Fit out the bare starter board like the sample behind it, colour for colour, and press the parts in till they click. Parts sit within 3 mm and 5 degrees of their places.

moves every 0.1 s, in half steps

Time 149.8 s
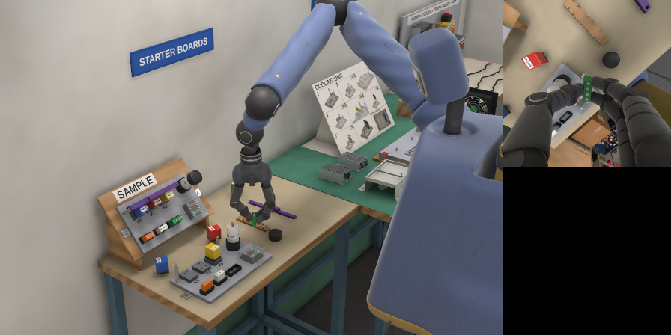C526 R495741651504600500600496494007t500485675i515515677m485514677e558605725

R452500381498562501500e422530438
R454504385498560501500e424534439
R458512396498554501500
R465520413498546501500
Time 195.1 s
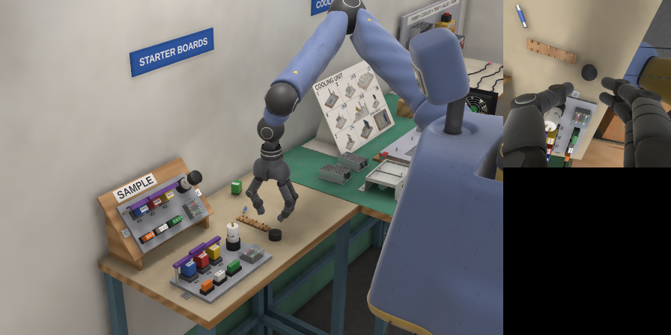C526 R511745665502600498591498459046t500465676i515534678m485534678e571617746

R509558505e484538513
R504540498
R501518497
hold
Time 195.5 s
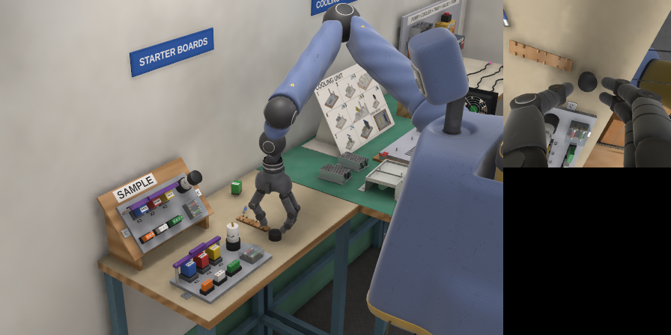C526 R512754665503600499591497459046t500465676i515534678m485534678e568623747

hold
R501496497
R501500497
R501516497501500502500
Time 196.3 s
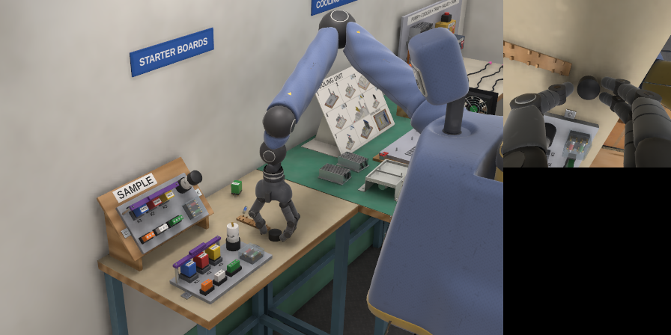C526 R512762666502600499591498459046t500465676i515534678m485534678e565628748

hold
R501498497501500502500
Rt500503500i500496500m500496500
Rt500504500
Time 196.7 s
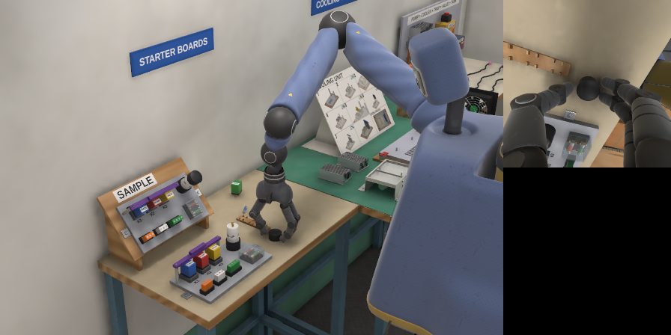C526 R512762666501600499591498459043t500466676i515532678m485532678e565628748

Ri500496500m500496500
Rt500504500i500496500m500496500
Rt500504500i500496500m500496500
Ri500496500m500496500
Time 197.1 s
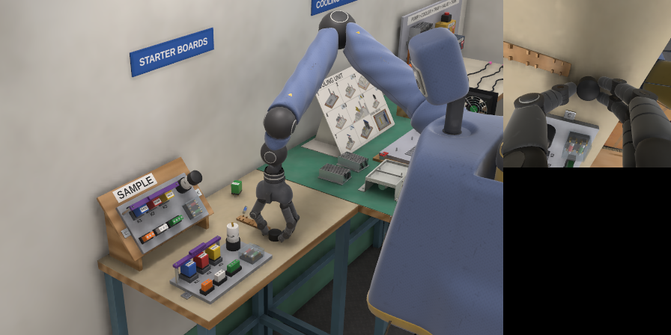C526 R512762666501600499591498459034t500470676i515527678m485527678e565628748

Rt500499500i500496500m500496500
Rt500505499i500496499m500496499
Rt500518494i500487496m500487496
Rt500531487i500479492m500479492
Rt500532486i500476491m500476491
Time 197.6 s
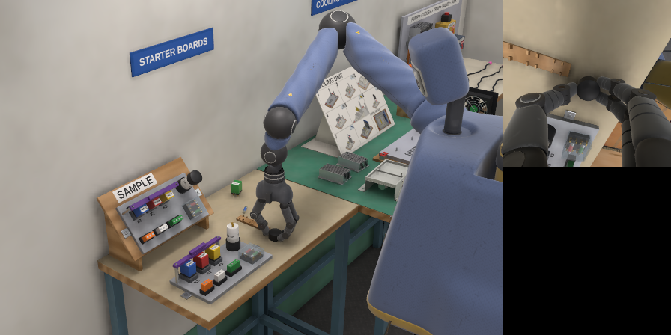C526 R512762666501600499591498459030t500474675i515526677m485526678e565628748

Rt500531486i500475490m500475490
hold
Rt500530487
Ri500475491
R501496497
R501480497e512486502
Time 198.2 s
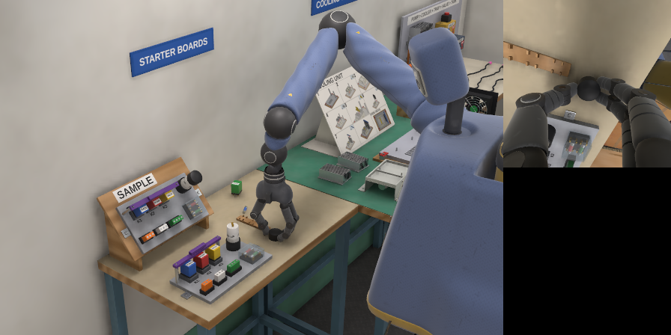C526 R512762666501600499591498459029t500474675i515526677m485526677e565628748

R501458497e519472499
R496432495e526458495
R490414491e529450492
R468406481e514448477
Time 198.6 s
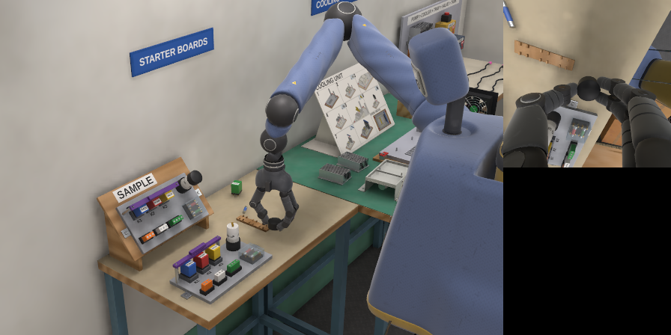C526 R511750665501600499591499459029t500474675i515526677m485526677e570620747

R446410469e490452461
R418426454499498498500e461462445
R401444446499498498500e442474435
R401464446499500498500e435490434
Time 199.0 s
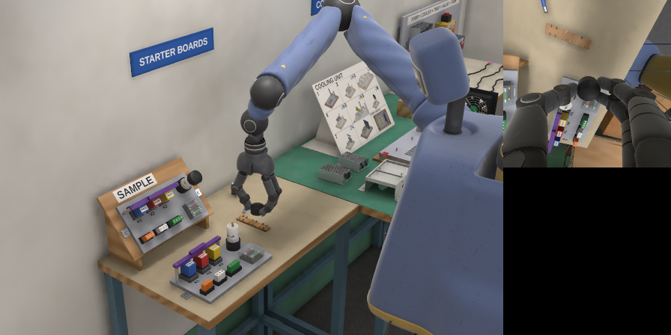C526 R496734657502600499592497460029t500474675i515526677m485526677e563611735

R413480452e440498441
R435500464500500500500
R458518477
R480530489
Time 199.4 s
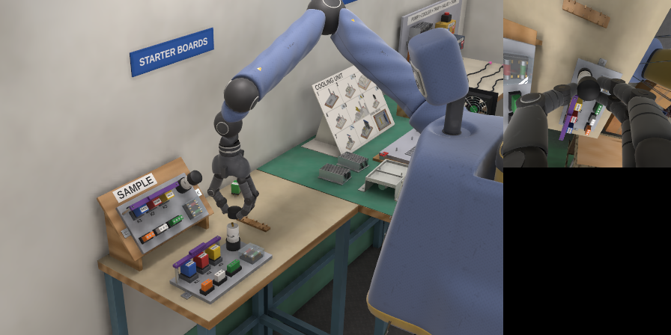C526 R481734650504600499592496460029t500474675i515526677m485526677e552611725

R494528496
R501516497
hold
hold
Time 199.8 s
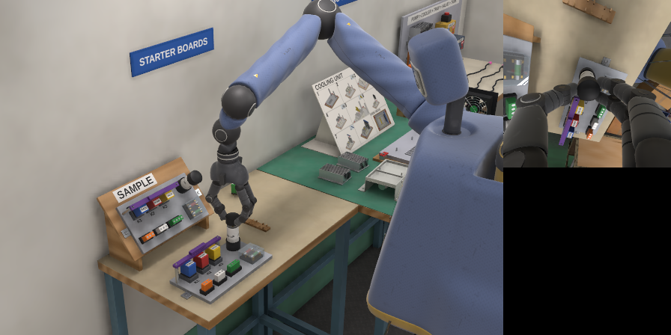C526 R481738649503600499592497460029t500474675i515526677m485526677e550614725

hold
hold
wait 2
R499506498
R497514497501502497500
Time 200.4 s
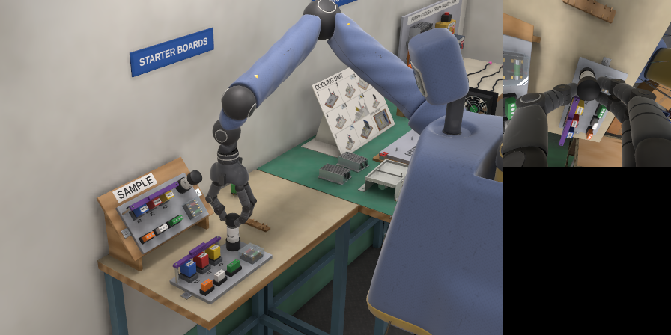C526 R481739650503600499592497460029t500474675i515526677m485526677e550614725

R498514496
R498510496
R501506497
R501506497
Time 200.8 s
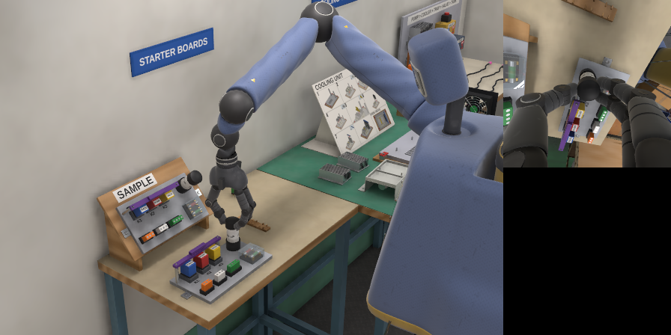C526 R480742650504600499591496459029t500474675i515526677m485526677e548616725

hold
hold
hold
R501498497
R501502497
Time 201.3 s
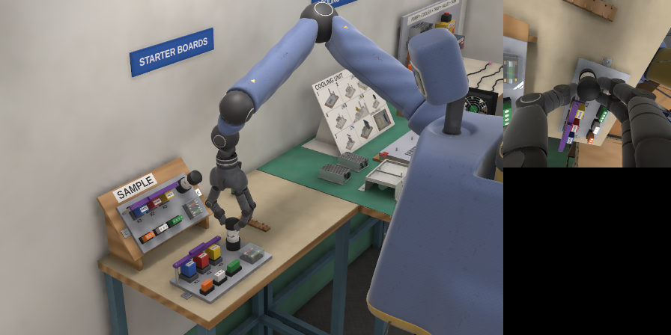C526 R480742649504600499591496459029t500474675i515526677m485526677e548617725

R501506497
R501510497
R499512498
R499518498
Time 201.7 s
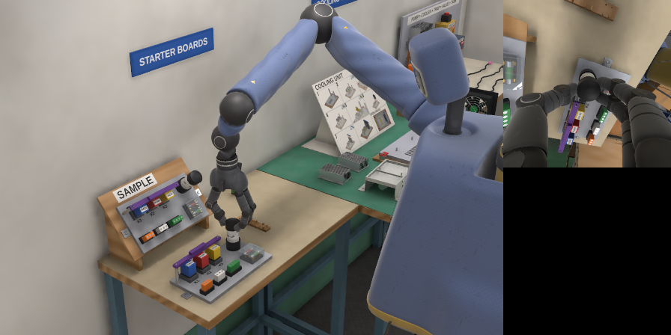C526 R480743649504600499591496459029t500474675i515526677m485526677e548617725

R499522498
R501524497
R501524497
hold
hold
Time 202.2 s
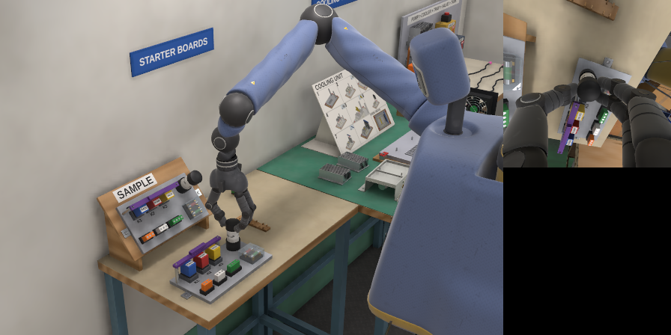C526 R480744649504600499591496459029t500475675i515526677m485526677e547618725

R501514497t500515495i500487497m500487497
R501508497t500499500i500499500m500499500
R499504498t500499500i500501500m500501500
R501498497t500497500i500502500m500502500
Ri500502500
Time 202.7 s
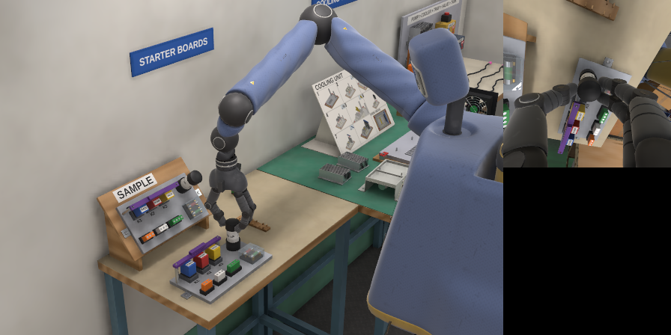C526 R480743649504600499591496459034t500472675i515529678m485529677e548618725

Rm500501500
R501498497
hold
R501494497
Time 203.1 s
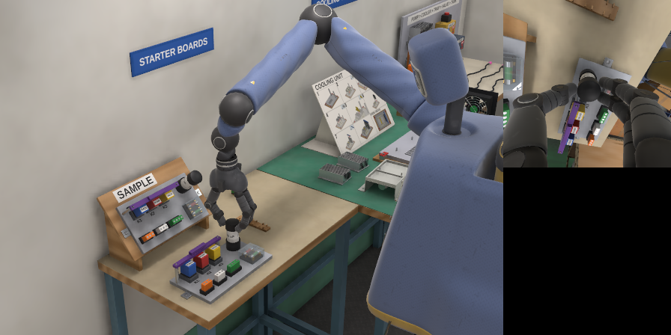C526 R480743649504600499591496459036t500471675i515530678m485530677e548618725

R501478497e507486497
R501458497e516472496
R502428495
R507406491t500496500i500505500m500504500
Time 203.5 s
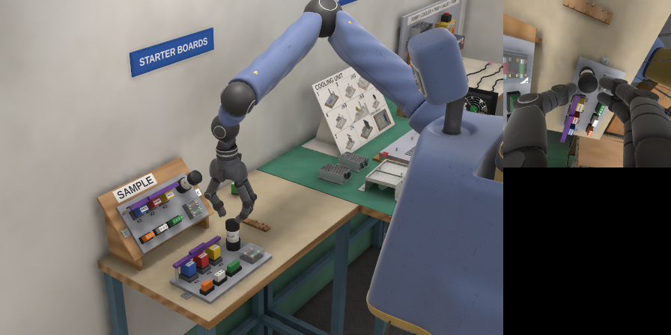C526 R480733649504600499591496459036t500471675i515530678m485530677e551612724

R526396478501500502500t500486501i500514500m500513500
R547398463t500479502i500520501m500520501e544442490
R568418445502500504500t500482501i500516500e540446487
R580442433
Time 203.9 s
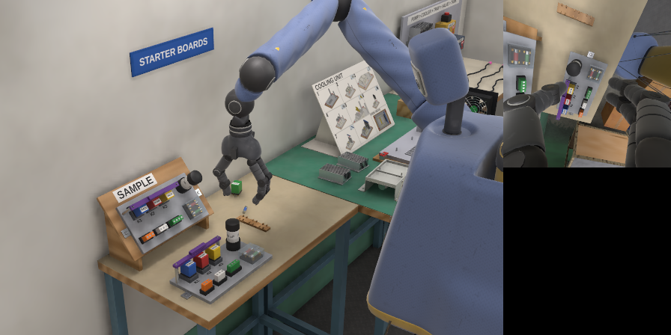C526 R491714641501600499591499459075t500451676i515548678m485548678e560600722

R577468435501500502500t500496500
R561490448501500502500
R538514467m500501500
R518526481
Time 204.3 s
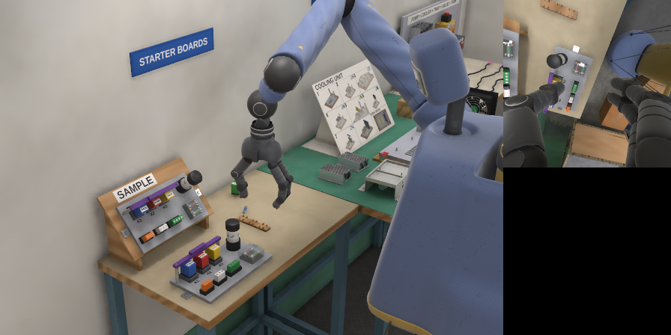C526 R502713632499600500591501459079t500448676i515550678m485550678e562597721

R506520493
R503508497
hold
hold
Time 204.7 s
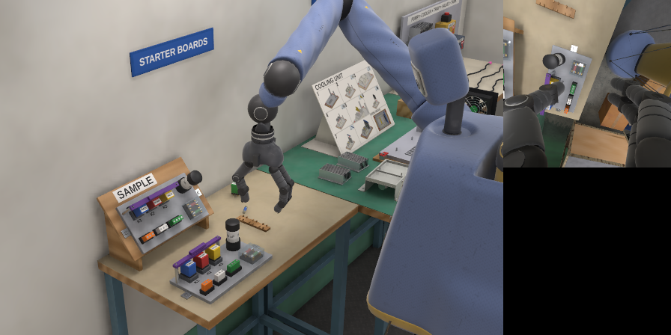C526 R503715632500600500591500459079t500448676i515550678m485550678e560599721

R500498496
hold
hold
R500500496
hold
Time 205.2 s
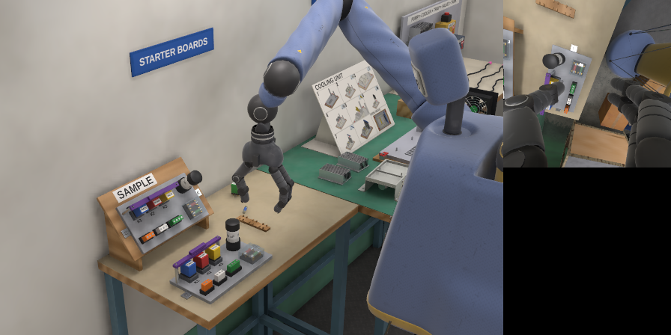C526 R502715632500600500591500459079t500448676i515550678m485550678e560599721

hold
hold
hold
hold
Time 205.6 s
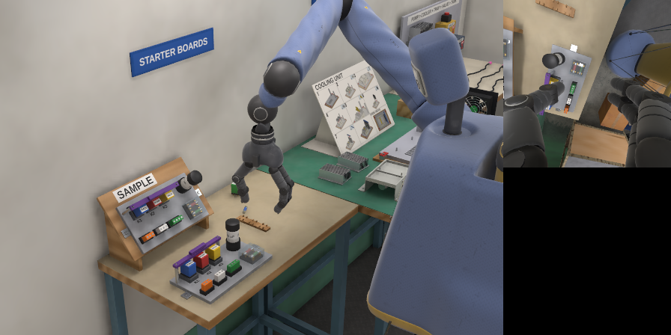C526 R502715632500600500591500459079t500448676i515550678m485550678e560599721

hold
hold
hold
hold
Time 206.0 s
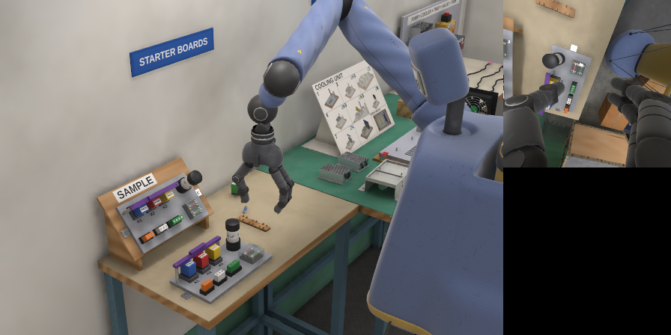C526 R502715632500600500591500459079t500448676i515550678m485550678e560599721

done
